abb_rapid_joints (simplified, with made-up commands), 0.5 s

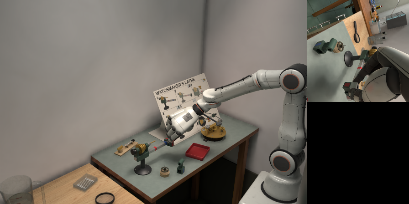R joints 6 -2 125 -102 -49 47, 594 85 114, 56 -5 -82, 12 99 3, 3, tips 23 48 176, 23 81 178, 9 64 89, -14 61 80, -31 59 72. Torso joints 367. Camera -179 1292 978, 54 -73 -42, -81 -59 0
MoveAbsJ [5.6,-1.9,125.4,-101.7,-48.8,47.0], v10, fine, tool0;
g_MoveTo 2.7;
Set_thumb [23.1,48.2,175.9];
Set_index [23.3,80.7,178.0];
Set_middle [9.0,63.7,89.4];
Set_ring [-14.2,61.5,79.5];
Set_little [-31.1,59.3,72.2];
Set_torso [366.6];

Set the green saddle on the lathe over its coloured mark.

MoveAbsJ [-2.2,-0.9,124.3,-102.1,-41.9,48.8], v150, fine, tool0;
g_MoveTo 0.0;
Set_thumb [26.7,84.9,160.2];
Set_index [29.6,44.9,160.3];
Set_middle [8.9,63.2,89.9];
Set_ring [-14.4,61.9,79.2];
Set_little [-30.5,58.9,72.2];
